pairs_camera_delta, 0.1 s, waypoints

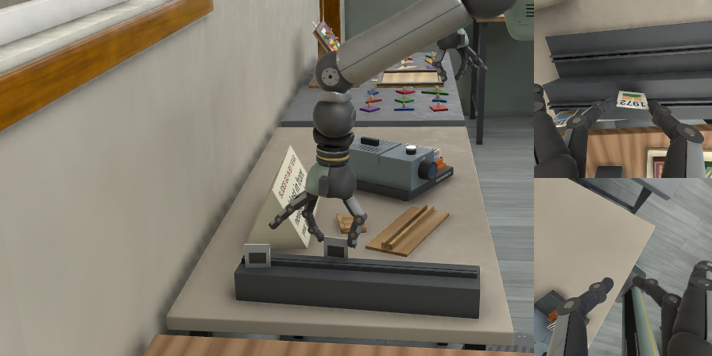R 555 -309 2276, 5 94 34, 94 -16 29, 27, tips 0 -23 145, 23 99 132, 0 21 147, -23 103 129. L 117 107 1422, -1 93 36, 92 15 -35, 44, tips 0 46 145, 23 -103 128, 0 -16 146, -23 -103 128. Base. Camera 702, -6 -94 -34

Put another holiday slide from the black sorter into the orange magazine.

R: position x=+0 y=+0 z=+0 rotation rx=-0.3 ry=-0.1 rz=+0.1 grip=+1 thumb thumb_x=+0 thumb_y=+0 thumb_z=+0 index index_x=+0 index_y=+2 index_z=-2 middle middle_x=+0 middle_y=+1 middle_z=+0 ring ring_x=+0 ring_y=+0 ring_z=+0 | L: position x=+6 y=-26 z=+4 rotation rx=+0.1 ry=+0.6 rz=+0.2 grip=-15 thumb thumb_x=+0 thumb_y=-7 thumb_z=+0 index index_x=+0 index_y=+0 index_z=+0 middle middle_x=+0 middle_y=+8 middle_z=-2 ring ring_x=+0 ring_y=+0 ring_z=+0 | base forward=+0 left=+0 turn_left=+0.0
